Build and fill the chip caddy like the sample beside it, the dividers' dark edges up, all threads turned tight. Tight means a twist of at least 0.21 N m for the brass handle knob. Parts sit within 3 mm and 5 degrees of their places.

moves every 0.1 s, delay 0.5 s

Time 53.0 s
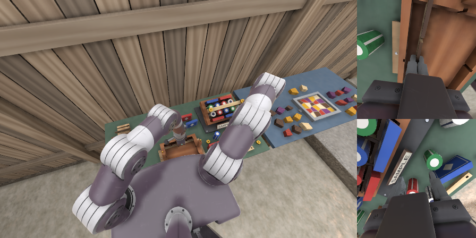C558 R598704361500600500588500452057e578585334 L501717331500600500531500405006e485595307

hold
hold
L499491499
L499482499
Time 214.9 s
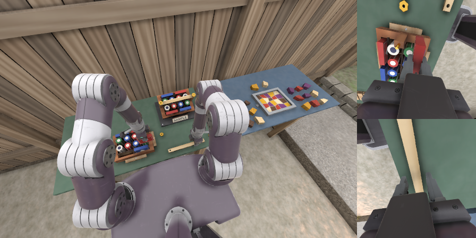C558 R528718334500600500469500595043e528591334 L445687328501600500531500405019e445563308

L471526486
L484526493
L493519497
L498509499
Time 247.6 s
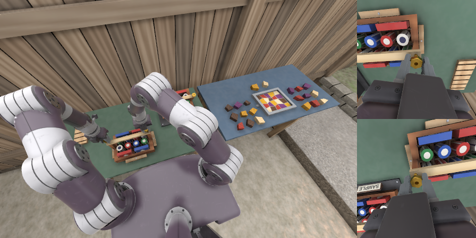C558 R450685341500600500405500469027e482571316 L391684323500600500400500495029e410565297

R502504499 L500504500
R501502500 L501503499
R501502500 L502502499
R502502499 L502502499
R502501499 L501501499
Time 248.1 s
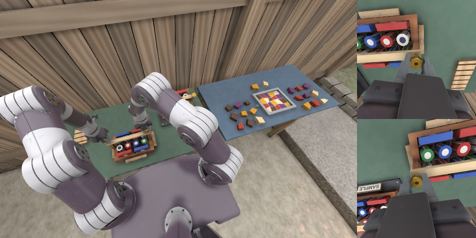C558 R450686340500600500405500469027e482571316 L391685323500600500400500495029e410565297

R501501499 L501501499
R501501499 L501502499
R501501499
R501501500 L501503499
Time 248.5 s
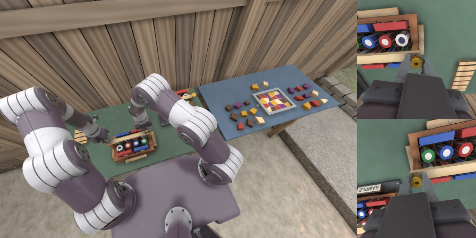C558 R450687341501600499405501469027e482572316 L391686323500600500400500495029e409566297

R501501500
hold
hold
L501500499
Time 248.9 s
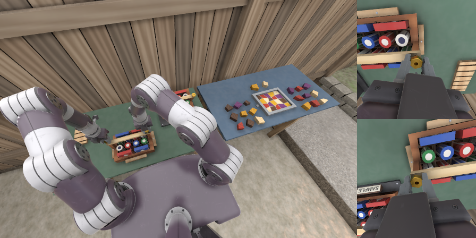C558 R450688341501600499405501469027e481573317 L390687323500600500400500495029e408567298

L501497499
L501495499
L502494499
L502496499
hold
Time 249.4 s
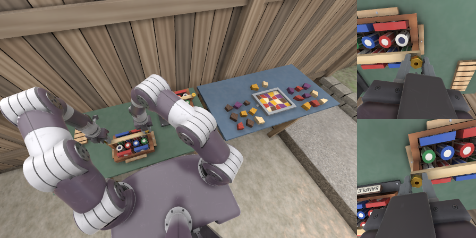C558 R450689341501600499405501469027e481573317 L390687324500600500400500495029e408567298

hold
hold
hold
L502498500
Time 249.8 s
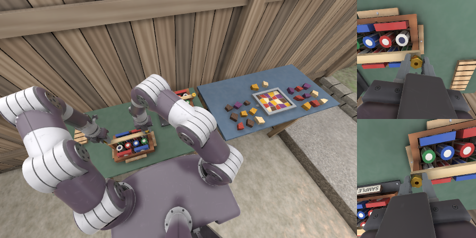C558 R450688341501600499405501469027e481573317 L391685323500600500400500495029e409566297

L503498500
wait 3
L501500500
hold
L502501500
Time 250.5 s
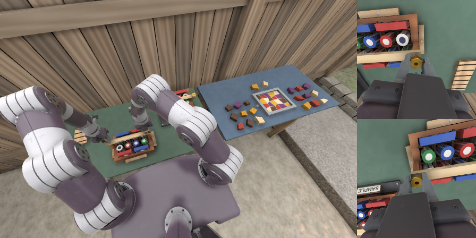C558 R450689341501600499405501469027e481573317 L391685323500600500400500495029e409566297

L502502499
L501502499
L501501499
L501501500
L501501500
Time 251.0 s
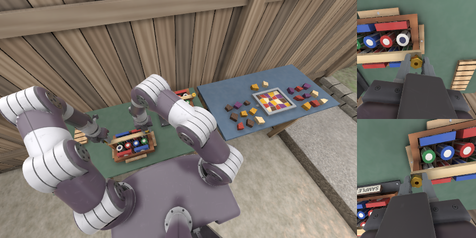C558 R450689341501600499405501469027e481573317 L391685323500600500400500495029e409566297

L501501500
L501501499
hold
L501500500
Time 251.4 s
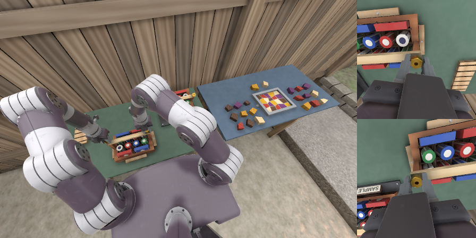C558 R450689341501600499405501469027e481573317 L391686323500600500400500495029e409567298

hold
L501500500
hold
hold
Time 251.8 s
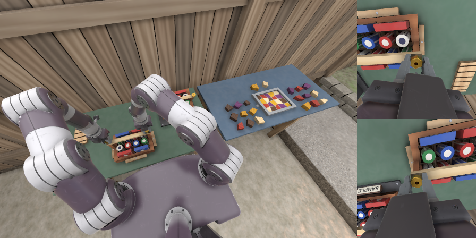C558 R450689341501600499405501469027e481573317 L391687323500600500400500495029e409567298

R501500499500523500500 L501500500500523500500
R501500499501546500500 L501500500500546500500
R501500499501557500500 L501500500501557500500
R501500499500558500500 L501500500501559500500
R502500499500559500500 L501500500500559500500
R502500499500559500500 L501500499500559500500
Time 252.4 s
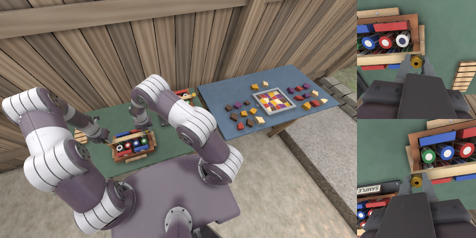C558 R450689341501600499404501471027e481573317 L391687324500600500400500498029e409568299

R502500499500558500500 L501500499500559500500
R502500499500558500500 L501500499500559500500
R502500499500558500500 L501500499500558500500
R503500499500558500500 L501500499500558500500
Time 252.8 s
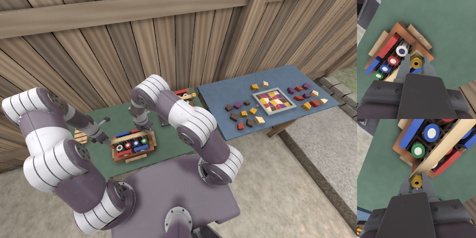C558 R450689341501600499413501549027e481573317 L391688323500600500428500570029e409567298

R503500498500558500500 L501500499500559500500
R503500498500558500500 L501500499500559500500
R503500498500558500500 L501500499500559500500
R503500498500558500500 L501500499500559499500
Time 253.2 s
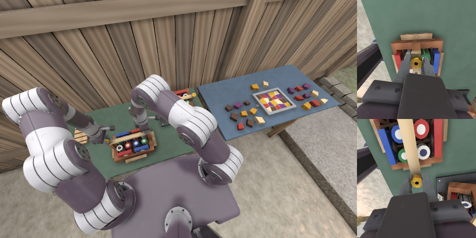C558 R450689341501600499478501597027e481573317 L391688323500600500503500600029e409567298

R502500497500558500500 L501500499500559499500
R502500497500558499500 L501500499500559500500
R502500497500558500500 L501500499501558500500
R502500497500557500500 L501500499501558500500
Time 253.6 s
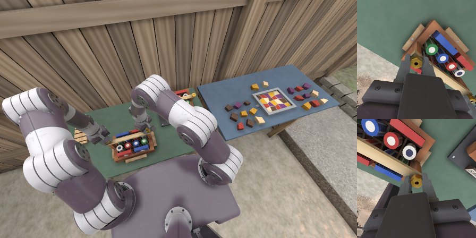C558 R450689341500600500557500582027e482573316 L391688323500600500576500565029e409567298

R502500497499557500500 L501500499500557500500
R501500497499557500500 L501500499500557500500
R501500497500558500500 L501500499501558500500
R501500497500558500500 L501500499501558500500
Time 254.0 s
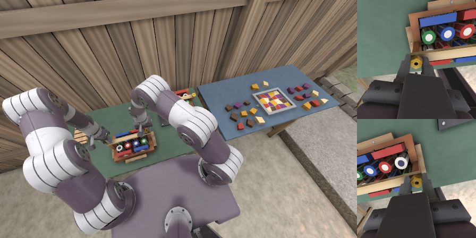C558 R450689341501600500599499513027e481573316 L391688323500600500599500486029e409568298

R501500497500558500500 L501500499500557500500
R501500498500557501500 L501500499500558500500
R500500498500557501500 L501500499500558500500
R500500498500552500500 L501500499500555500500
